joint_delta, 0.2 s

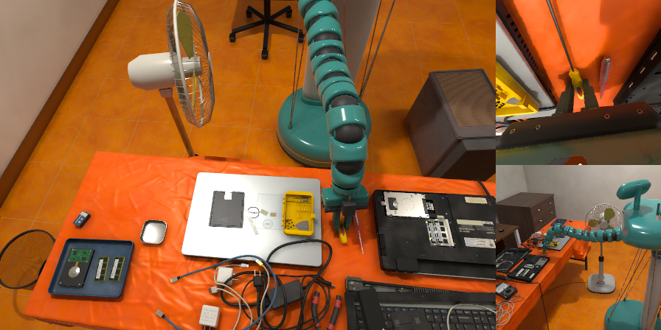R joints -19 27 6 6 3 -27 -4, 891 -35 768, 41 8 -91, -21 98 -1, 18. Torso joints 482. Camera 1218 -199 1610, -50 -12 -85, -13 99 -6

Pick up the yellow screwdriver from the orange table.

R501501500498499501500483
